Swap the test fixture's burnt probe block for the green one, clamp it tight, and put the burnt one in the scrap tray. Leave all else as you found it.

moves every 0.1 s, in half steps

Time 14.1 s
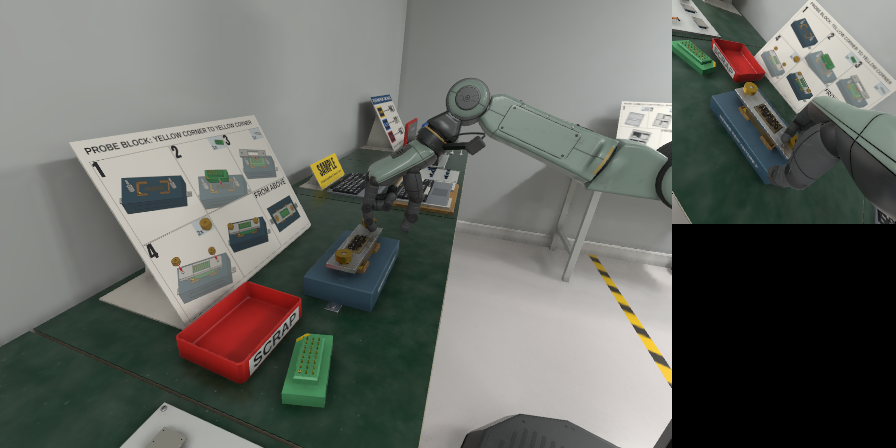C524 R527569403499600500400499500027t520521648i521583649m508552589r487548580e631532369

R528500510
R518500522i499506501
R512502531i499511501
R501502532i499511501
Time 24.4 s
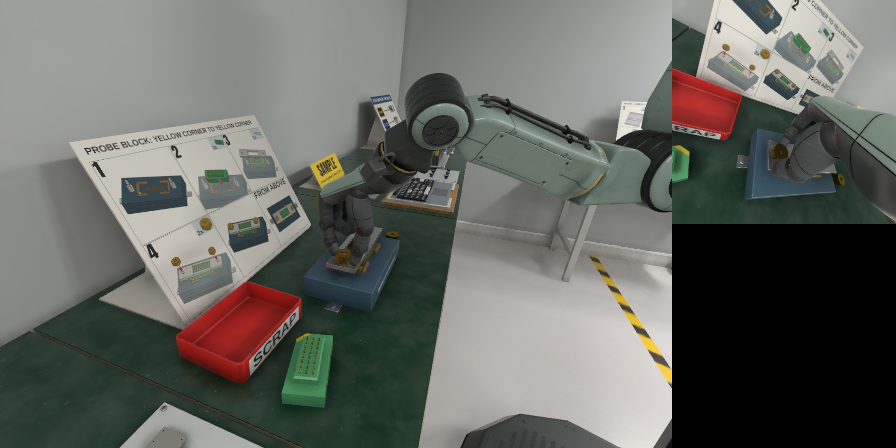C524 R503570374500600500431500572012t520533649i521577651m508552589r487549579e611530366

Rt500504499i500494499
Rt501513496i502486495m500500497r500500498
Rt502521493i503478492m500500496r500500496
R500500500500494500500t502523492i504477491
R501500498500470500500t502522493m500500496r500500497
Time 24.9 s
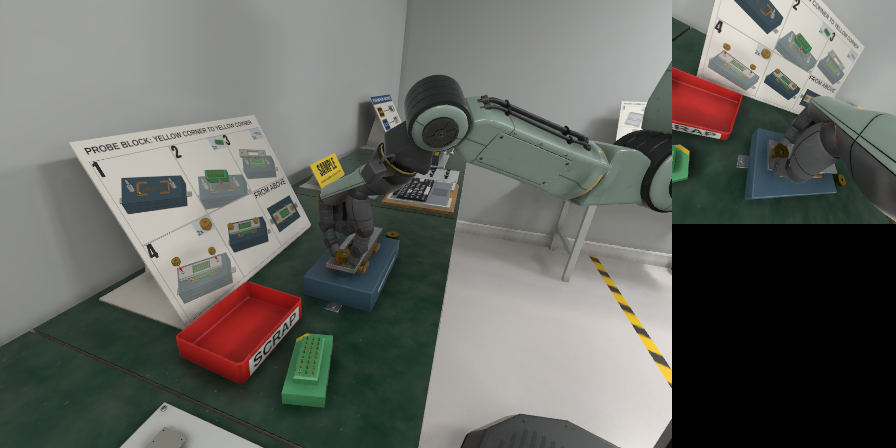C524 R503570374500600500430500571010t520535648i521575650m508552586r487549576e612530366

R500500500500448500500m500500496r500500497
R500498500500438500500m500500496r500500497
R500498500500438500500m500500496r500501497
R502500501499438502500m500500496r500501497
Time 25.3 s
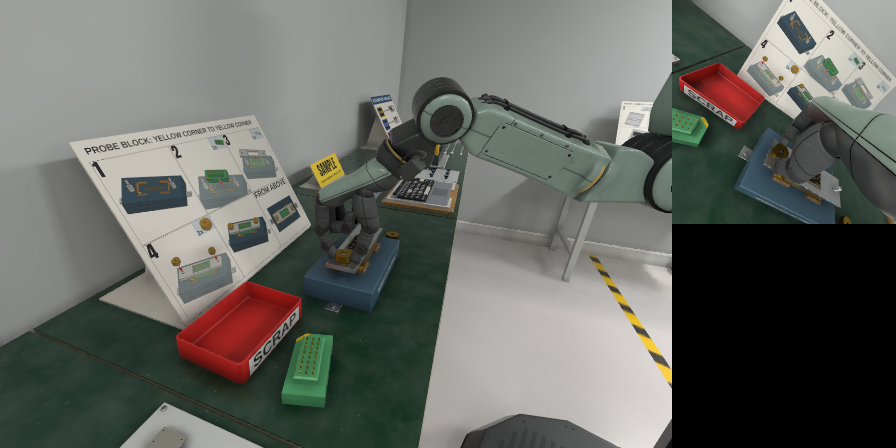C524 R503570374500600500406500535010t520535648i521575650m508553581r487549572e617531368

R502500499499438502500
R502498501500450500500m500501497r500501497
R502498501500474500500
hold
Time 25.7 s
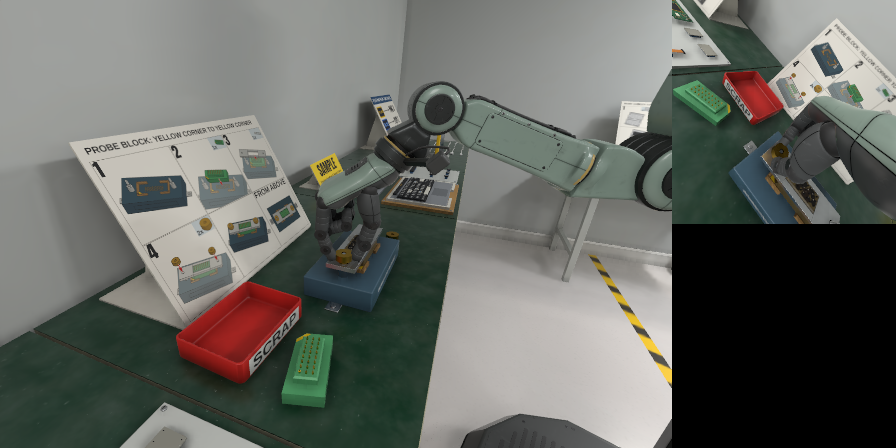C524 R503570374500600500400500501010t520535648i521576650m508553577r487550569e617531370

R502498501498498499500m500501499r500501498
hold
R500498500500500500500
R502498499t501513497i502486496
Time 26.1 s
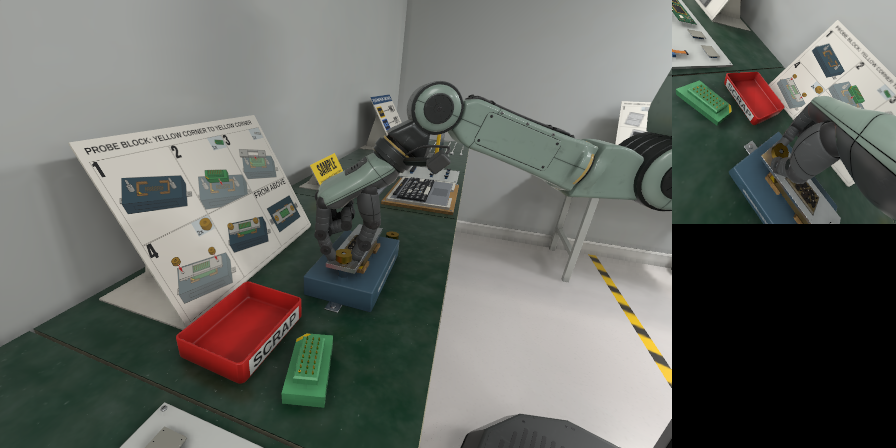C524 R503570374500600500400500500011t520535648i521576650m508554576r487551567e617531370

R509496497t500502500i500498500r500500501
R516494496t500499500i500501500
R521496498
R525498493t500497500
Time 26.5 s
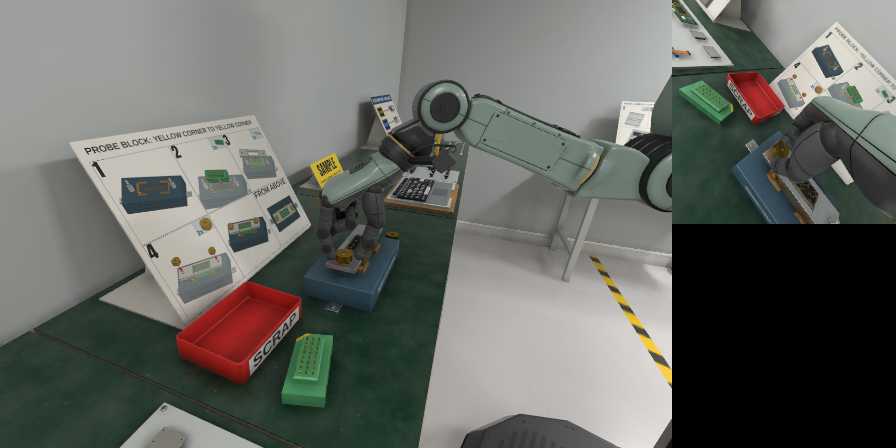C524 R505569373499600500400499500015t520535648i520585652m508554576r487551568e620532370

R527500481i501494499
R531500474t500495500i501492498
R536500477t500492500i501492497m500499506r500498505
R539502489t500489500i500495497m500498509r500499506
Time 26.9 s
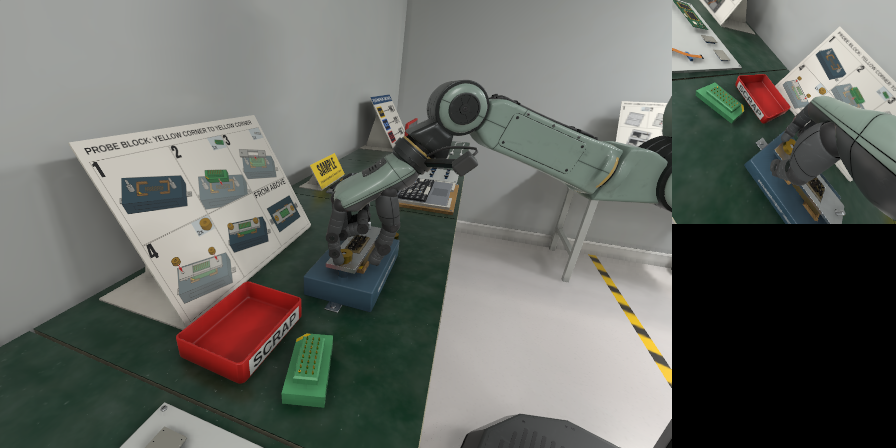C524 R511569368499600500400499500021t520530648i521587651m508554577r487551569e625532369

R534502504t500491501i499501498m500498509r500499506
R526500516i499505500m500500507r500499506
R517500526t500498500i499505501m500500505r500499505
R507502531r500499504
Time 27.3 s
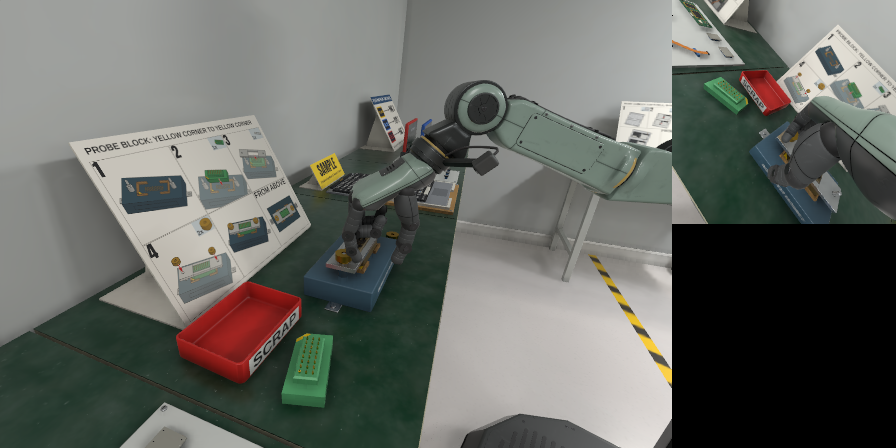C524 R517569371499600500400499500029t519521649i520587649m508552588r487549577e631532368

R498502535i499504501
R488500534i499505501
R480500525
R473502513i499506500
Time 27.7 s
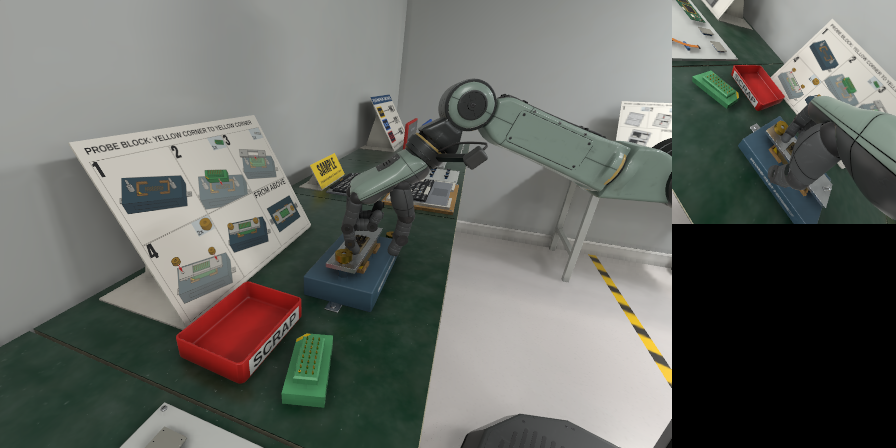C524 R515569378499600500400499500029t519522648i520588650m508552589r487548579e628532369

R471502498i499507500
R474502484
R481500472i500506500
R489500459
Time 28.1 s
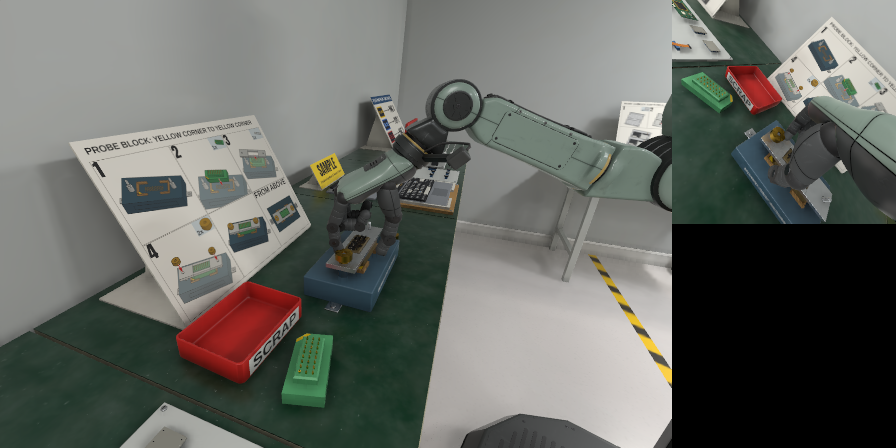C524 R510569377499600500400499501034t519522648i518597650m508552589r487548579e624532369

R501500454
R512500458i502492500
R522502473i502489500
R528502490i502487500
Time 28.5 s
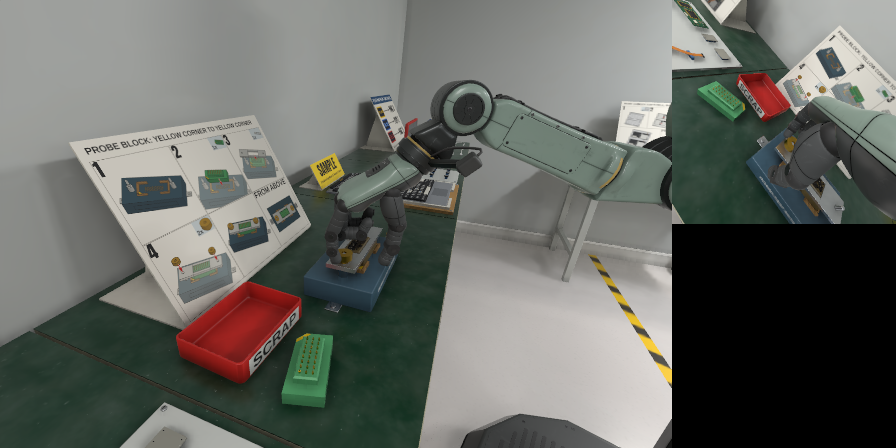C524 R512569369499600500400499500035t520521648i519599650m508552589r487548579e626532369

R529500502i501488500
R523502515i500490500
R515500525
R509500532i499502500
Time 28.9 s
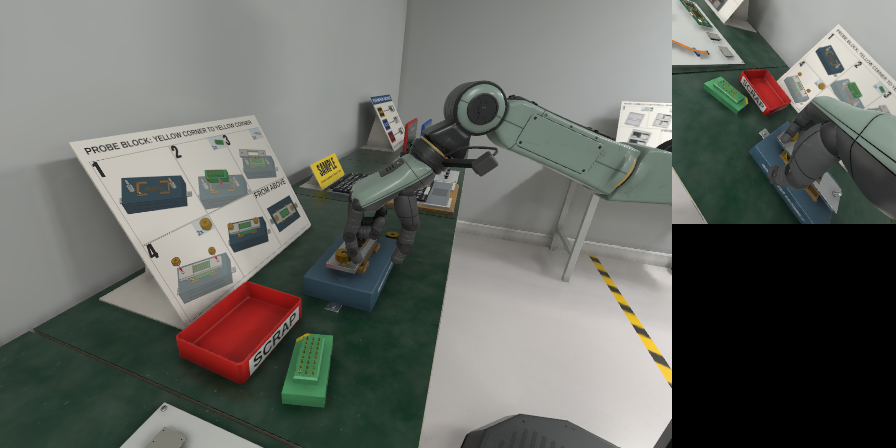C524 R517569371499600500400499500028t519521648i520585650m508552589r487548579e630532368

R498500535i499505500
R489502530
R481502523i499506500
R476502512i499507500
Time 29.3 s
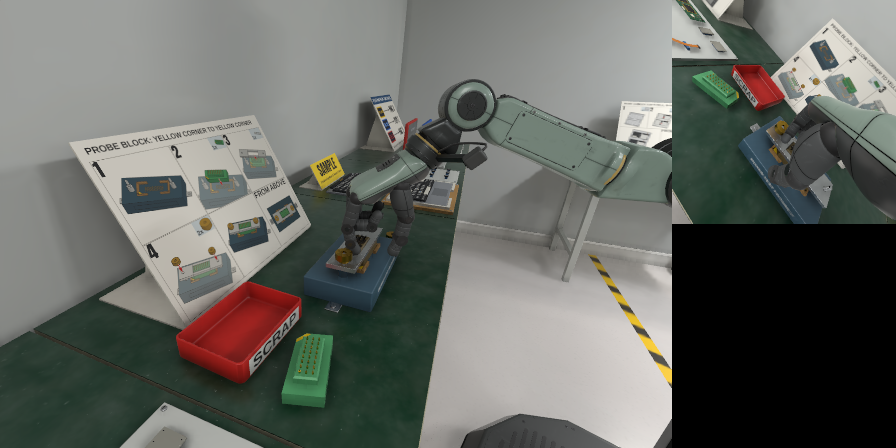C524 R515569378499600500400499500028t519522648i520586649m508552589r487548579e628532369

R471500498
R474500484i499508501
R481500472i500507501
R489500459
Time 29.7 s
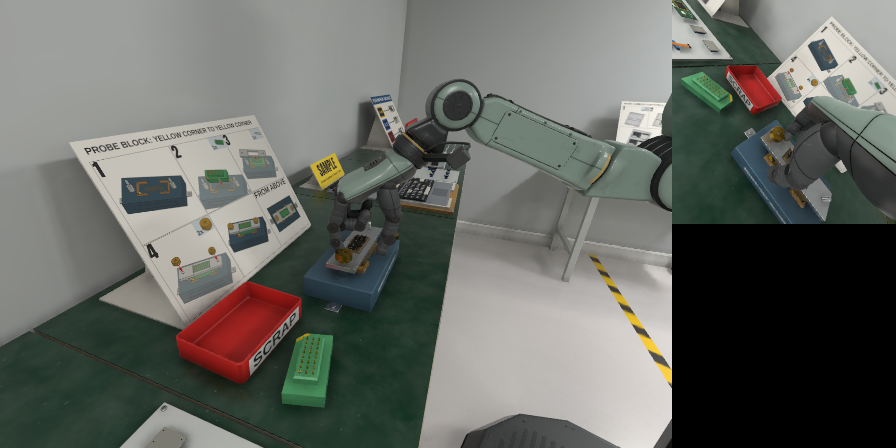C524 R510569377499600500400499502033t519522648i518596650m508552589r487548579e624532369

R500502452
R513502456i502493500
R523500471i502490500
R528500490i502488499
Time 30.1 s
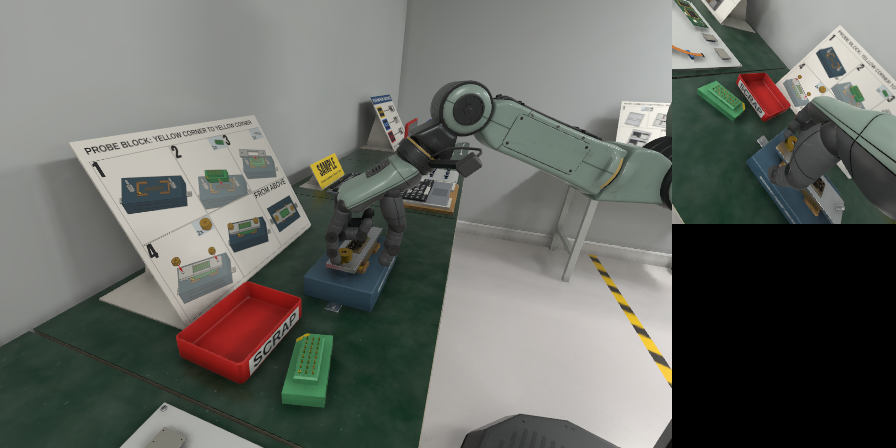C524 R512569369499600500400499500035t520521648i519599650m508552589r487548579e626532369

R529500502i501488499
R523500513i500490499
R517500526i499494500
R509502532i499500500
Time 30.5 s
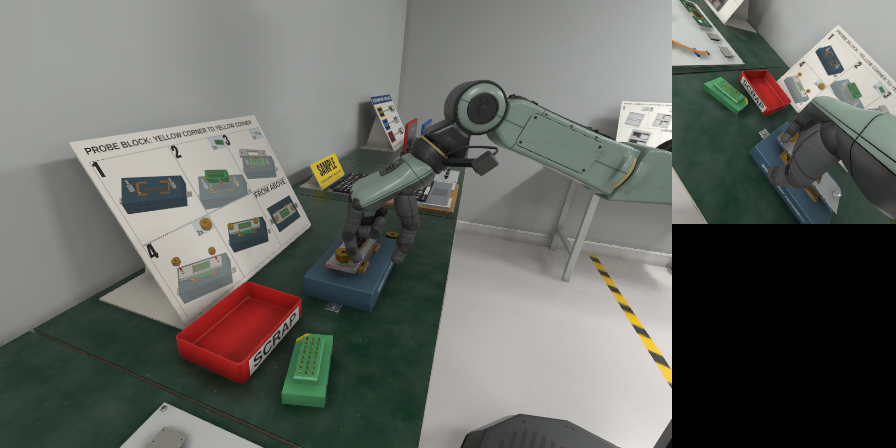C524 R517569371499600500400499500028t519521648i520586649m508552589r487548579e630532368

R498502535i499504500
R488500532
R481500523i499507501
R474502511i499507501
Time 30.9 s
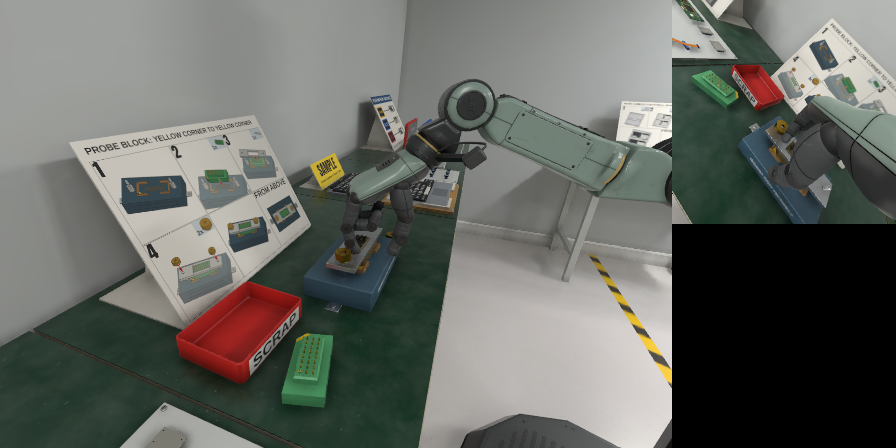C524 R515569378499600500400499500029t519522648i520587649m508552589r487548579e628532369

R474500496i499506501
R476500482i499506501
R482500470i500506500
R489500459i500504500
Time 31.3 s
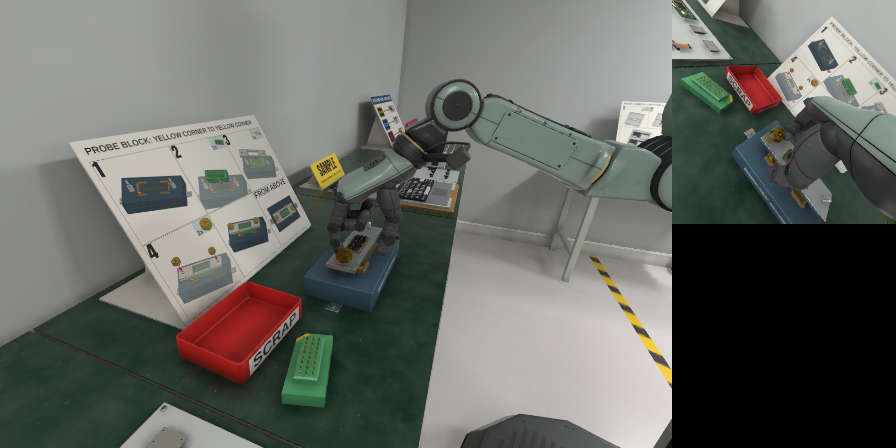C524 R510569377499600500400499501034t519522648i518597650m508552589r487548579e624532369

R501500454i501498500
R512500458i502493500
R525502472i502489500
R529500488i502487500
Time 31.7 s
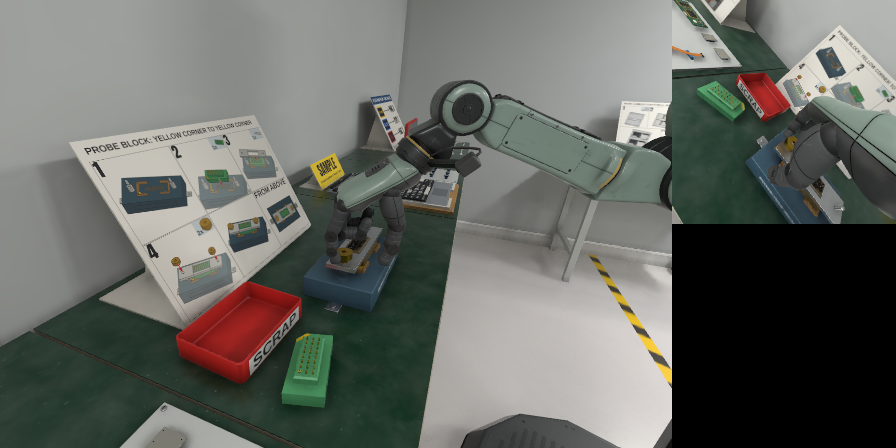C524 R512569369499600500400499500035t520521648i519599650m508552589r487548579e626532369

R529500502i501487499
R525502514i501490499
R517502526i500495499
R509500532i499501500
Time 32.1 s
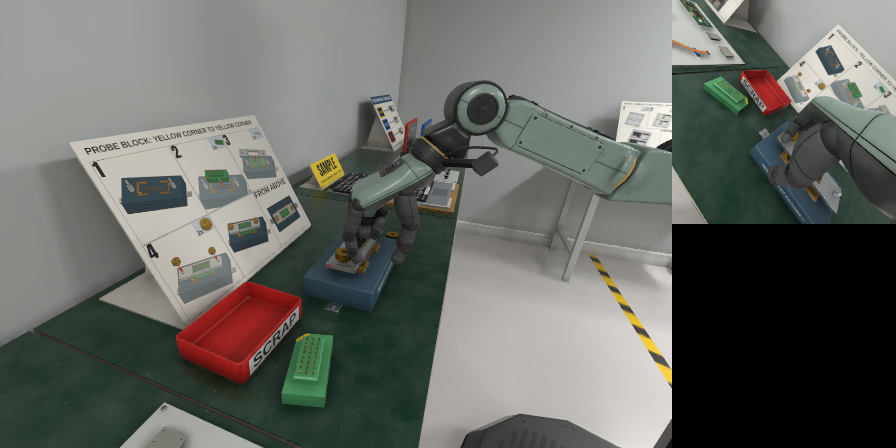C524 R517569371499600500400499500028t519521648i521585649m508552589r487548579e630532368

R498500535i498504500
R488502532i498507501
R481502523i499507501
R476500512i499508501
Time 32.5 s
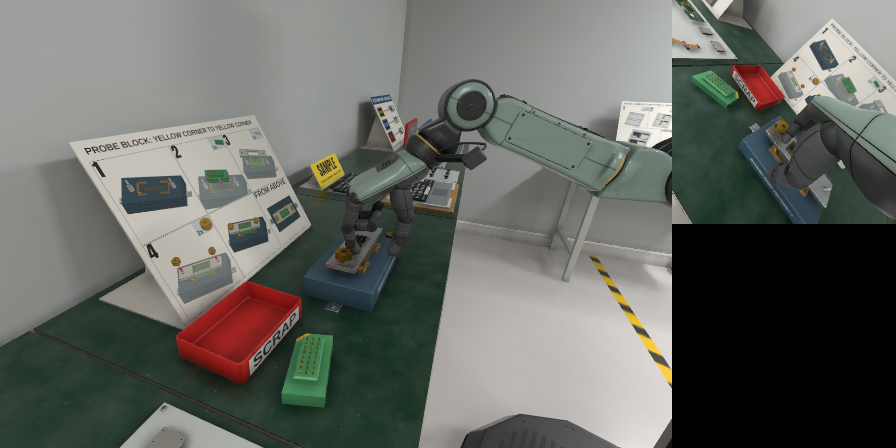C524 R515569378499600500400499500028t519522648i520586650m508552589r487548579e628532369

R474500496i499508501
R474500482i499508500
R482502470i500507500
R487500465
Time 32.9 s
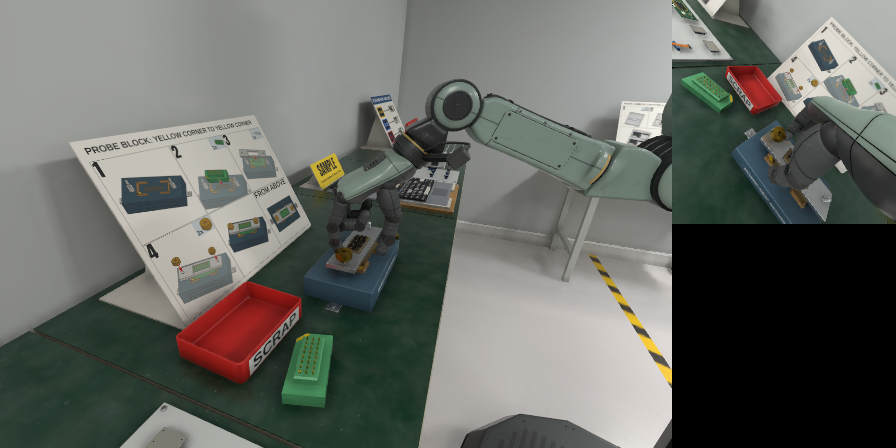C524 R510569377499600500400499501034t519522648i518597650m508552589r487548579e624532369

R495500474i501498500
R502500486i502493500
Ri502491500
Ri502489500
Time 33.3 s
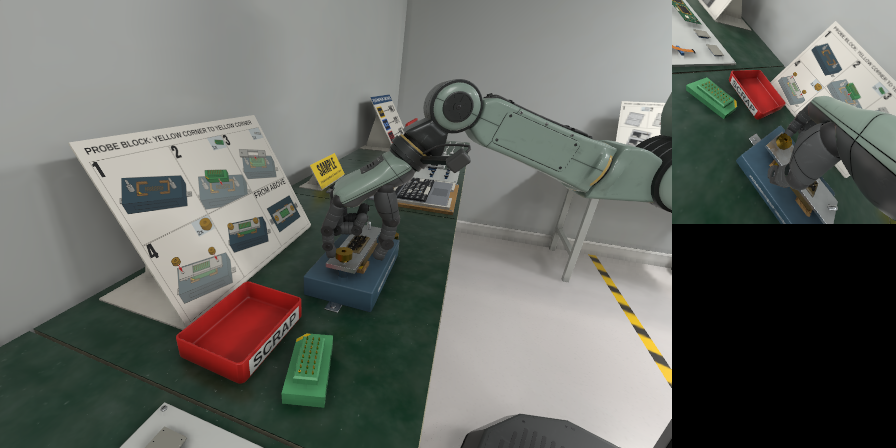C524 R509569374499600500400499501036t520521648i518600650m508552589r487548579e623532369

Ri502487500
Ri502486500
R507502492i503485499
R510502480i503484499
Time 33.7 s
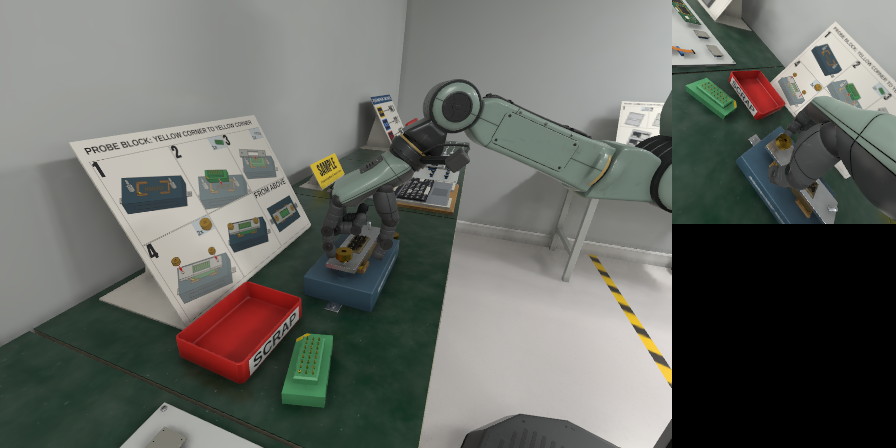C524 R509569373499600500400499501035t520521648i518599650m508552589r487548579e623532369

R517502470i503482499
R527502473i502481498
R532502484i501481498
R530502503i500487498
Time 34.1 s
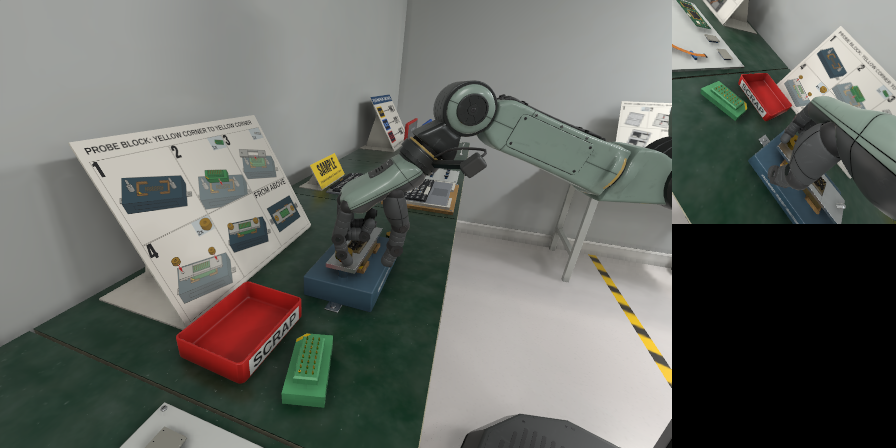C524 R513569368499600500400499500027t519521648i521582649m508552589r487548579e627532369

R523502513i499500500
R516500523i498509501
R508500529i498511501
R499500531i499508501
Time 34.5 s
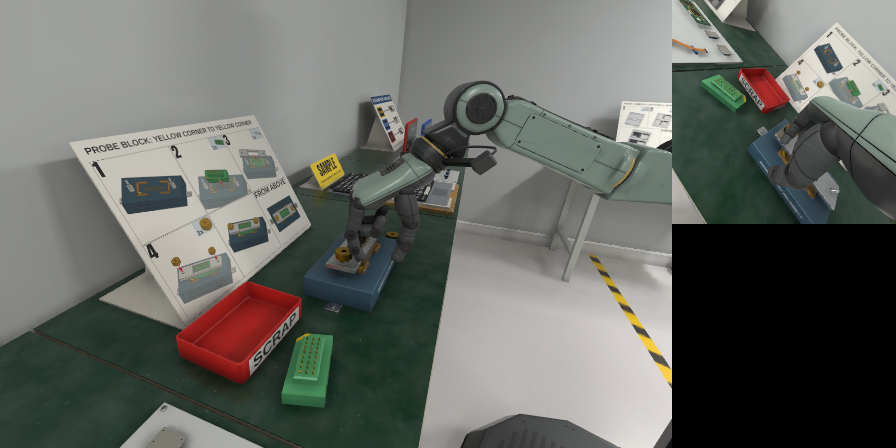C524 R517569373499600500400499500027t519522648i520584649m508552589r487548579e631532368

R490500533i499508501
R479502527i499509501
R473502515i499510500
R471502498i499510500
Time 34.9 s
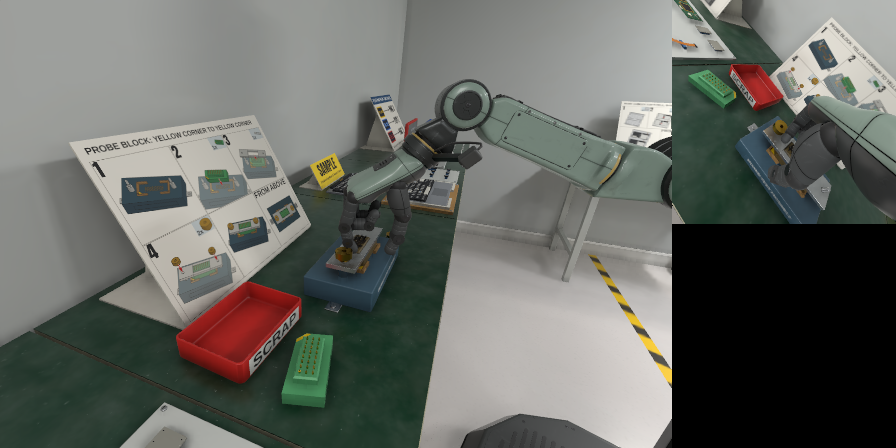C524 R514569379499600500400499500029t519522648i520588650m508552589r487548579e627532369

R474502482i499509500
R481500472
R490500462i500502501
R500500458i501497501
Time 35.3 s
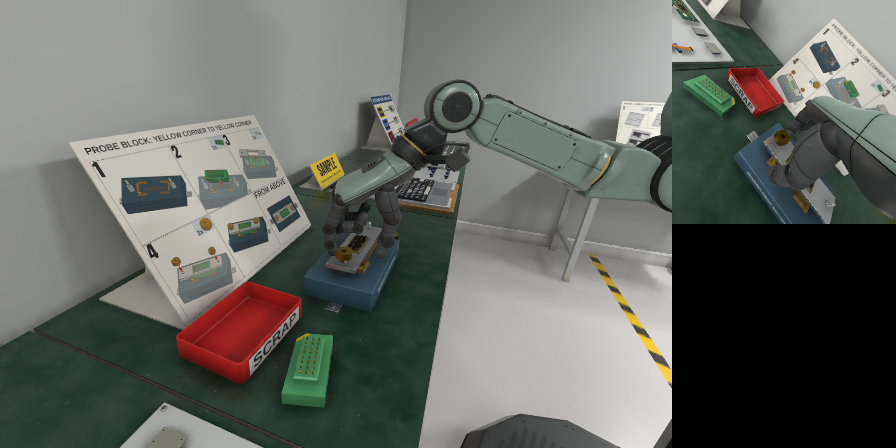C524 R510569375499600500400499501036t519521648i518601650m508552589r487548579e624532369

R511500462i502492500
R521500473i502489500
R525500485i502487500
R529502500i501486499
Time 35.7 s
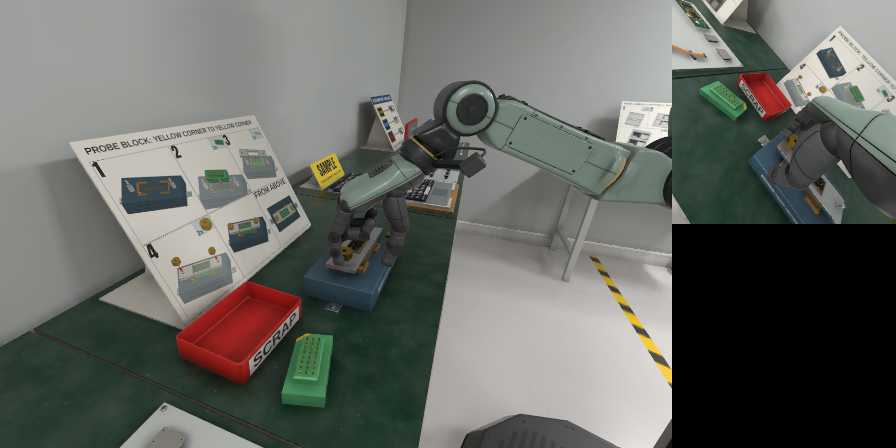C524 R513569368499600500400499500035t520521648i520598650m508552589r487548579e627532369

R528502512i501487499
R518500524i500492499
R509500532i500499500
R499502533i499503500
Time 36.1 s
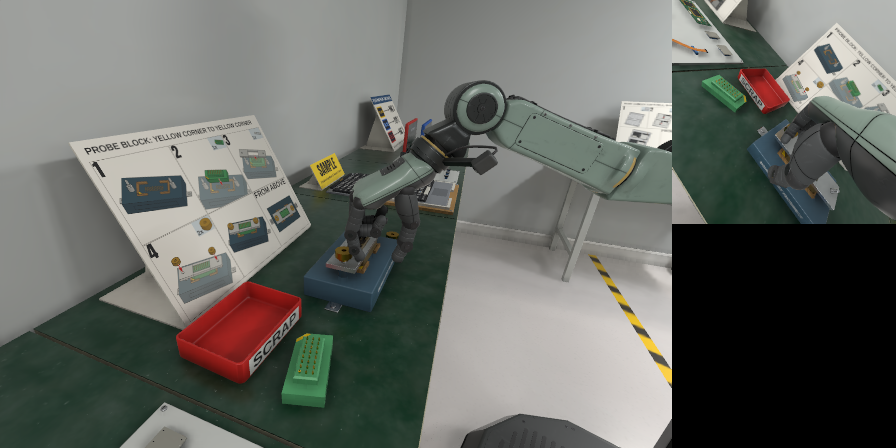C524 R517569373499600500400499500027t519522648i521584649m508552589r487548579e631532368

R489502530i499506501
R480500525i498508501
R475500514i498509501
R473502498i499508500
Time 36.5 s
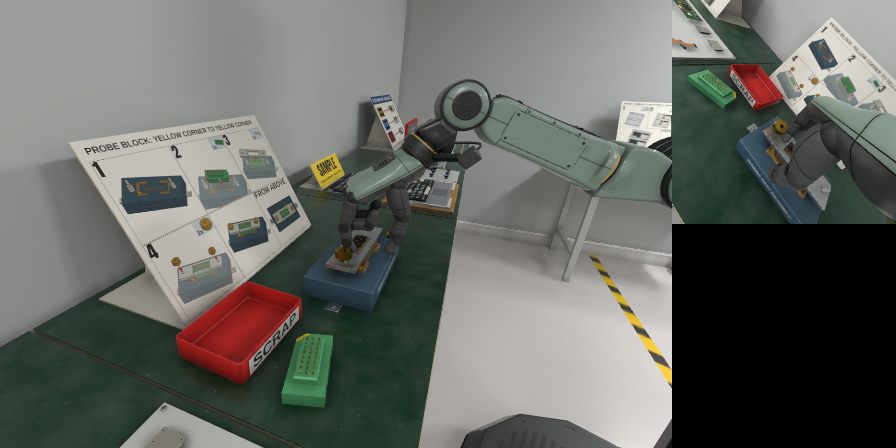C524 R514569379499600500400499500030t519522648i519589650m508552589r487548579e627532369

R475500484i500505500
R483500472
R482498468
R469492478i501495500
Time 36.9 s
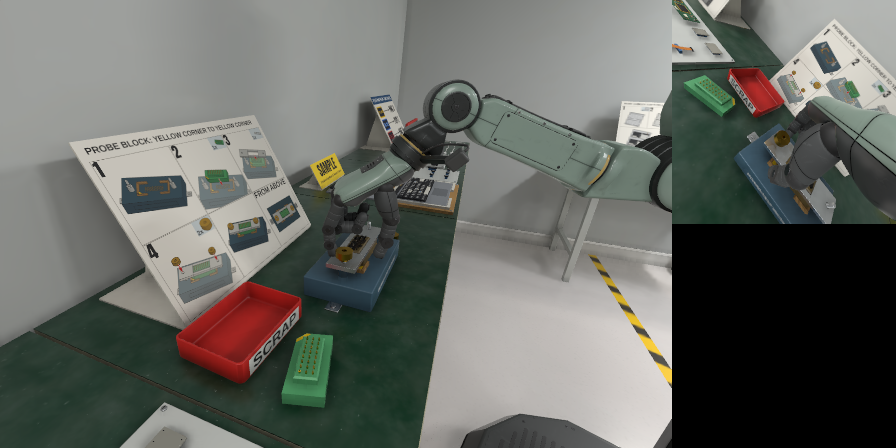C524 R509569375500600500400500501035t519522648i518599650m508552589r487548579e623532369

R461490491i501493500
R473492498i501495500
hold
hold
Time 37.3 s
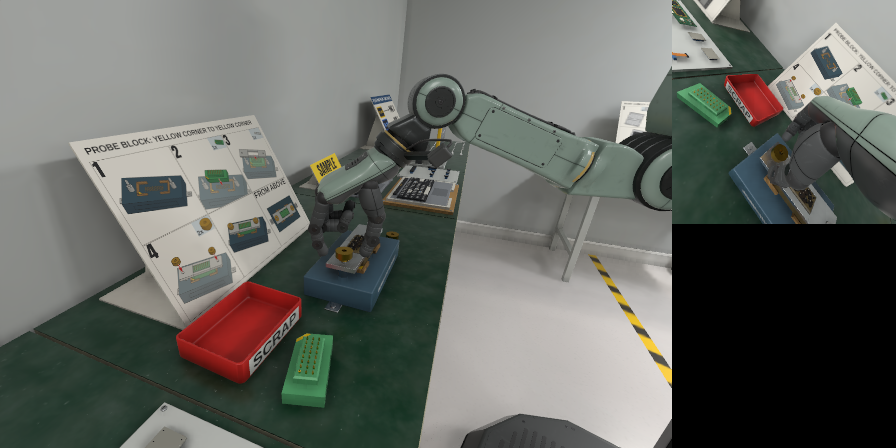C524 R503568373500600500400500500031t519521648i520591650m508552589r487548579e617531370

hold
hold
R498502499t500499500
R498504499t500503500i500496500
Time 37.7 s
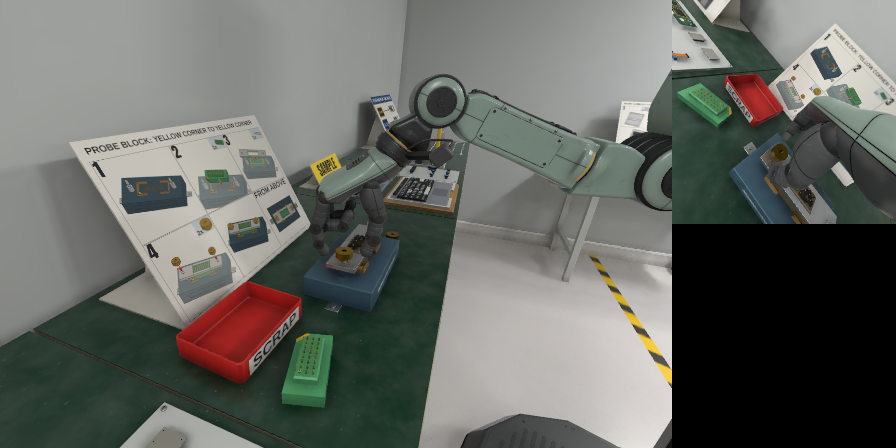C524 R504568373500600500400500500031t519521648i520591650m508552589r487548579e617531370

R498504499t500504500i500495500
Ri500495500
R500502500t500504500i500495500
Rt500503500i500495500
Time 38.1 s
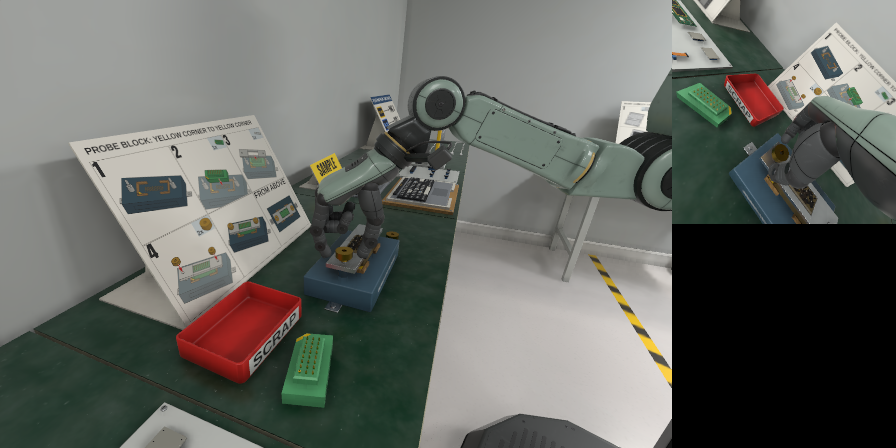C524 R503568373500600500400500500024t520525648i520585650m508552589r487548579e617531370

R500502500t500503500i500495500
Rt500504500i501495500
Rt500504500i501495500
Rt500504500i501495500
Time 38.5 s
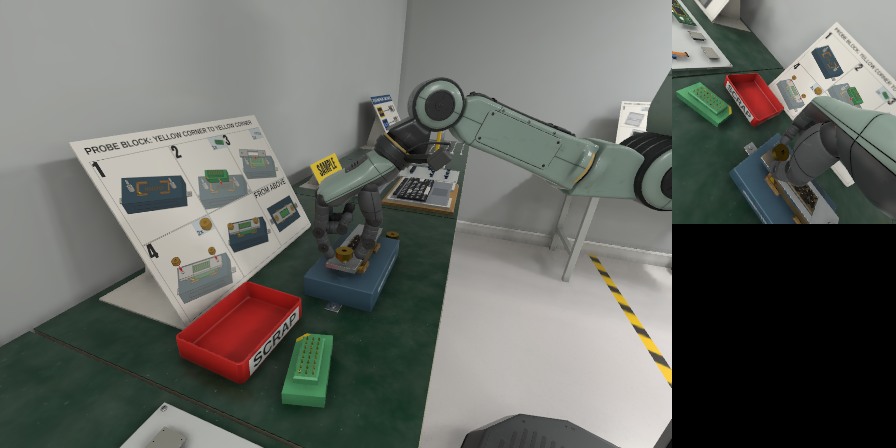C524 R503569373500600500400500500017t520530649i521579650m508552589r487548579e617531370

Rt500504500i500495500
Rt500504500i500498500
Rt500504500i499500500
Rt500502500i501495499
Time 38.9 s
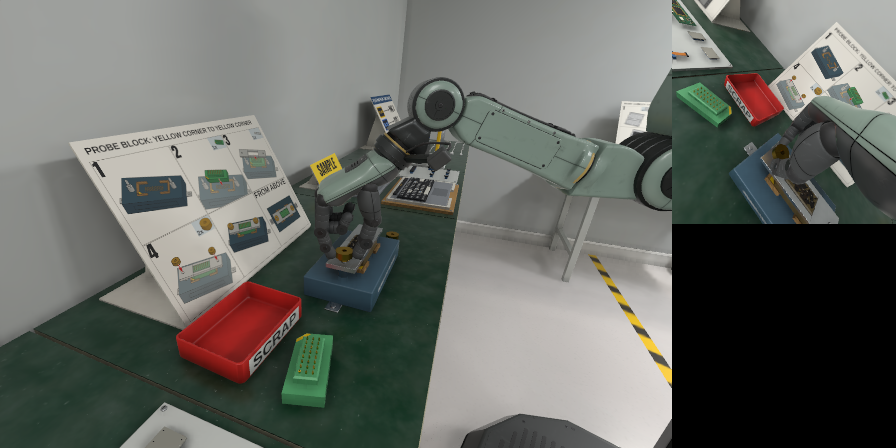C524 R503569373500600500400500500013t520533649i521577651m508552589r487548579e617531370

Rt500507498i501489497m500500498r500500498
R500498500t501512497i503484496m500500496r500500496
Rt501513496i502485495
R502494501t501514497i502484496m500500496r500500496
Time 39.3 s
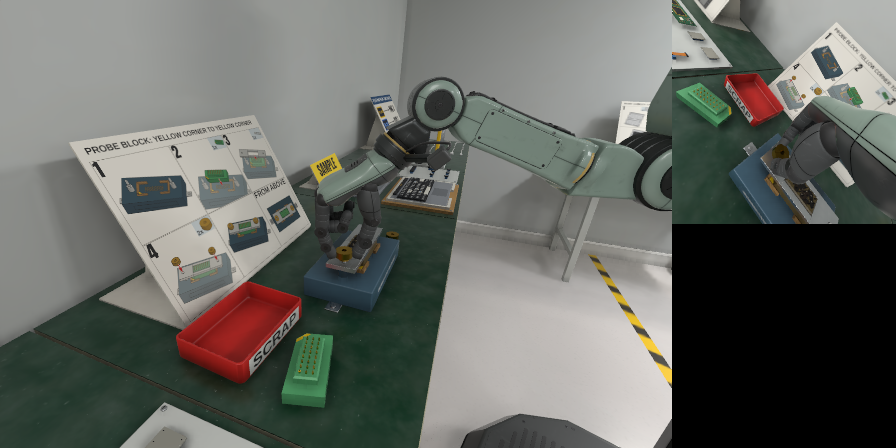C524 R503568373500600500400500500011t520534648i521575650m508552586r487548576e617531370

R502480501m500500496r500500497
R503466503501502498500m500500496r500500497
R509464517501504498500m500500496r500501497
R517470534500504500500
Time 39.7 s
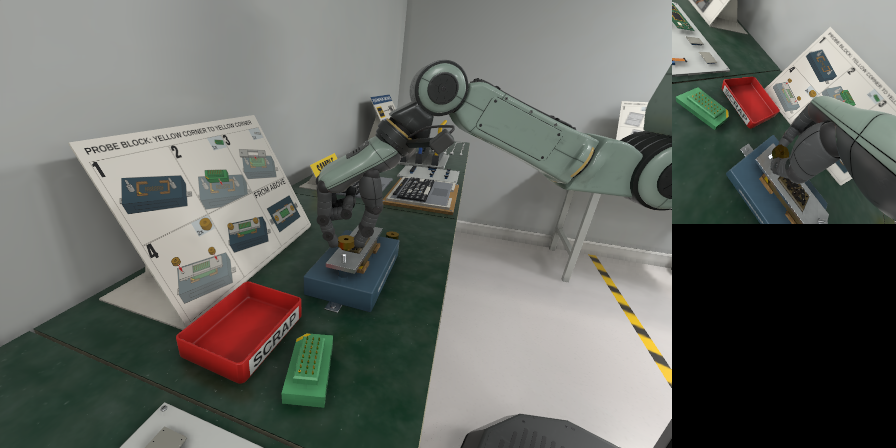C524 R504563375500600500400500502011t520533649i521575651m508553581r487549572e616531370

R527478556500506500500t501514496m500500496r500501497
R536486575500510500500
R542494585500510500500m500501497r500501497
R543500588500510500500
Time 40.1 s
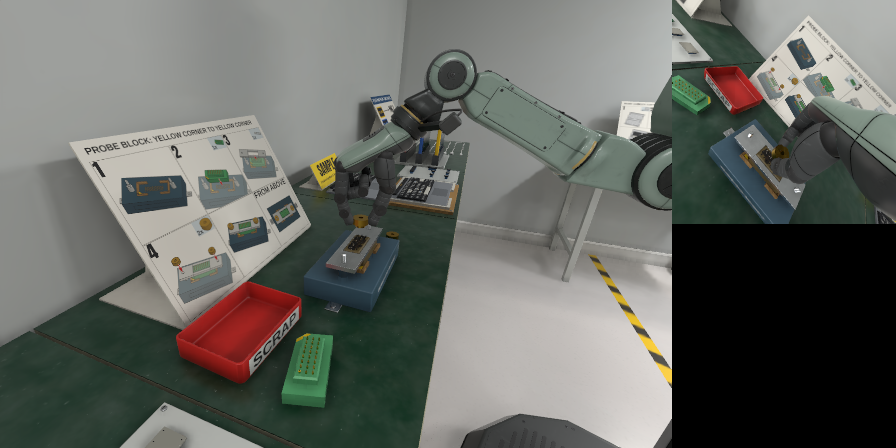C524 R512559390499600500400499508011t520533649i521575651m509553577r487550569e620532371

R544506590501512498500
R544510590501512498500i502486495r500501499
R544514590501510498500
R542516590502510499500
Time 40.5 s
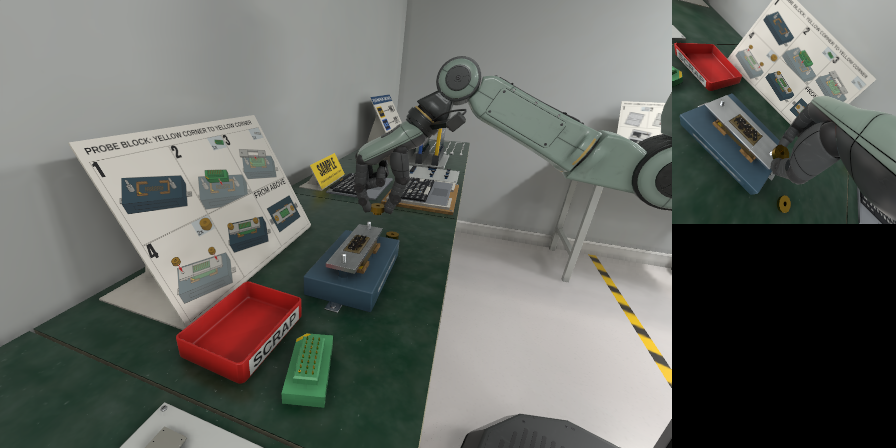C524 R522561410500600499401500516012t519533649i521574650m509554576r487551567e624532372

R542518590502512499500
R543522588502512499500
R543524588502510501500
R541528587500510500500
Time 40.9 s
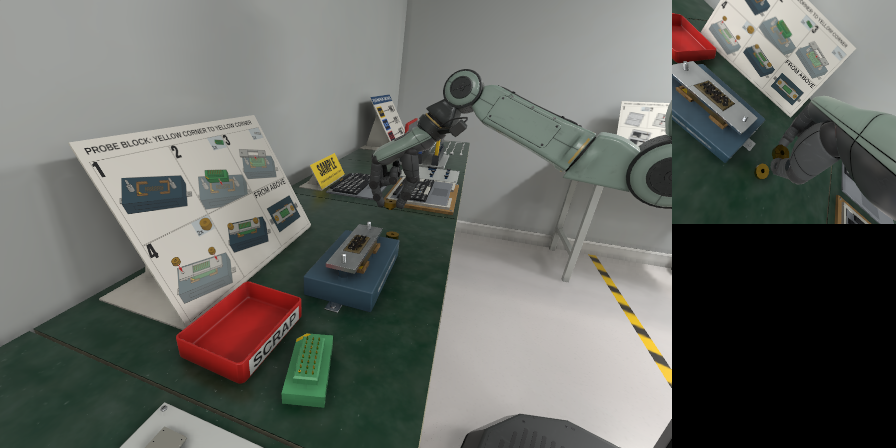C524 R531566429499600500403500524012t519533649i521574650m509554576r487551567e626532374

R542532585501512498500
R540536583502512499500
R537542578502510499500
R533548570502510499500
